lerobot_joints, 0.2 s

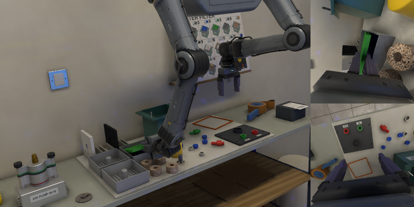R joints -41 5 -5 128 2 -86 5, 195 -230 238, 0 0 -100, 0 100 0, 94. L joints -33 -5 14 61 -19 44 75, 217 255 81, 95 1 -30, -30 0 -95, 18. Torso joints 733. Base. Camera -977 865 651, 84 -48 -27, -52 -85 -9
{"right_j1.pos": -41.5, "right_j2.pos": 4.7, "right_j3.pos": -5.3, "right_j4.pos": 127.8, "right_j5.pos": 1.6, "right_j6.pos": -86.1, "right_j7.pos": 5.4, "right_grip.pos": 100, "left_j1.pos": -32.7, "left_j2.pos": -4.8, "left_j3.pos": 13.7, "left_j4.pos": 60.5, "left_j5.pos": -19.4, "left_j6.pos": 43.7, "left_j7.pos": 75.4, "left_grip.pos": 19, "t1.pos": 733.5, "forward.pos": 0.0, "left.pos": 0.0, "turn_left.pos": 0.0}

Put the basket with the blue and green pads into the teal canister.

{"right_j1.pos": -41.5, "right_j2.pos": 4.7, "right_j3.pos": -5.3, "right_j4.pos": 127.8, "right_j5.pos": 1.6, "right_j6.pos": -86.1, "right_j7.pos": 5.4, "right_grip.pos": 100, "left_j1.pos": -35.1, "left_j2.pos": -5.0, "left_j3.pos": 13.6, "left_j4.pos": 61.2, "left_j5.pos": -19.5, "left_j6.pos": 44.6, "left_j7.pos": 74.6, "left_grip.pos": 19, "t1.pos": 733.6, "forward.pos": -0.1, "left.pos": 0.0, "turn_left.pos": 0.0}
